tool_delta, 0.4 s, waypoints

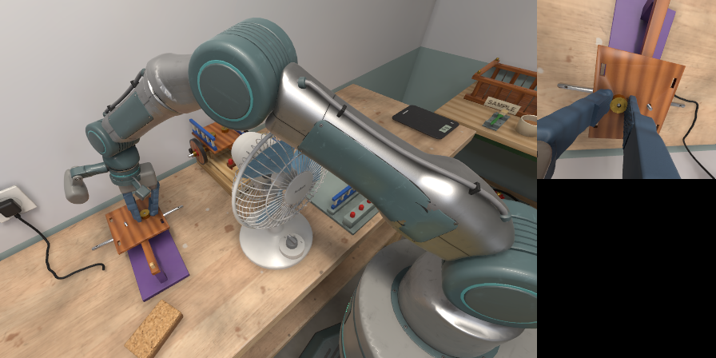R -370 555 442, -13 99 -8, -85 -15 -50, 23. Base. Camera 658, -3 70 71, 100 4 0

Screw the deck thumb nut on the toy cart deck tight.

R497499501500495533477 B500500500
